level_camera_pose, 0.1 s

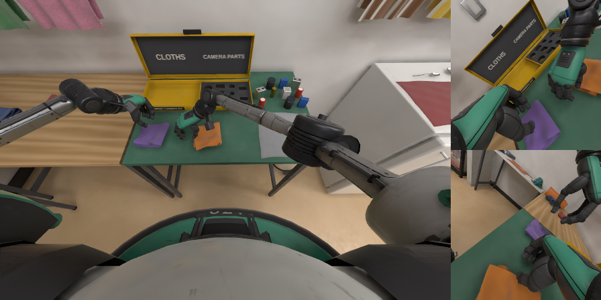R -160 538 377, -9 100 -2, -99 -9 -11, 28, tips 15 25 124, 21 68 125, 4 69 125, -13 69 122, -28 71 109. L -293 435 379, -1 100 0, -25 0 -97, 26, tips 15 -27 124, 21 -67 125, 4 -68 125, -13 -68 122, -28 -70 109. Base. Head 0 57. Camera 566, 0 87 50, 100 0 0
R460635344491600498401491489028t500500500i500500500m500500500r500500500l500500500 L427609345499600500475500403026t500500500i500500500m500500500r500500500l500500500 B500500500 E500500

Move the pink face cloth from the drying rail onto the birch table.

R458635344490599498401490489028m501501500l500501500 Lr500501500
